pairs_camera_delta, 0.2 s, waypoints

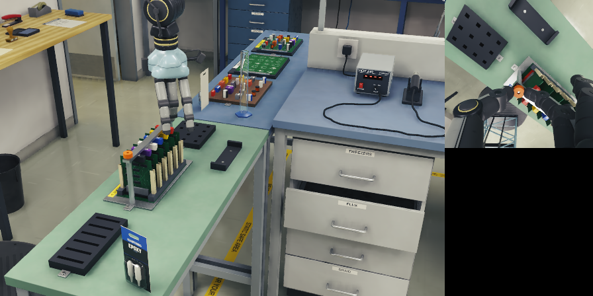R -141 -99 1435, 0 88 47, 31 45 -84, 16, tips 0 -21 175, 30 98 175, 0 18 178, -30 95 176. Camera 1470, 0 -89 -46

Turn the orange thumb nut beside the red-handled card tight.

position x=+0 y=+0 z=+1 rotation rx=-0.1 ry=+23.5 rz=+12.4 grip=-16 thumb thumb_x=+0 thumb_y=+8 thumb_z=-3 index index_x=+0 index_y=+0 index_z=+0 middle middle_x=+0 middle_y=-13 middle_z=-5 ring ring_x=+0 ring_y=+0 ring_z=+0
